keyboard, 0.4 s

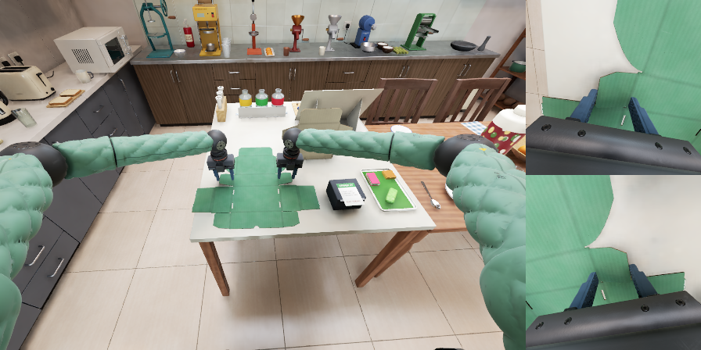R 109 710 693, -7 100 0, 100 7 3, 56. L -174 711 683, 5 100 0, 100 -5 3, 57. Base. Head -2 45. Camera 745, 0 71 70, 100 0 0

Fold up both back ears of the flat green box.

R> d10 f18 j2 x1 L> a10 f19 l2 x1
